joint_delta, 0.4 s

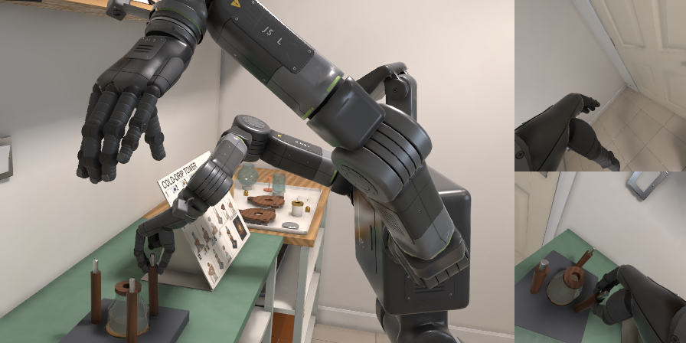R joints 116 6 -102 89 70 -87 101, 552 32 137, 3 -2 -100, 95 -30 4, 11, tips 15 33 124, 23 60 125, 6 57 125, -10 43 56, -22 42 51. L joints 151 40 -111 50 75 -108 54, 519 483 466, 0 0 -100, -47 -88 0, 96, tips 15 12 123, 21 -106 124, 4 -106 125, -13 -107 122, -28 -104 102. Torso joints 199. Base. Camera 404 1067 597, -5 -97 -23, -100 4 6

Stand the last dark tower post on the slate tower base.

R494500497500495504502489t503520493i498487495m499492496r500500500l500500500 L500500500499500500500500 B500500500
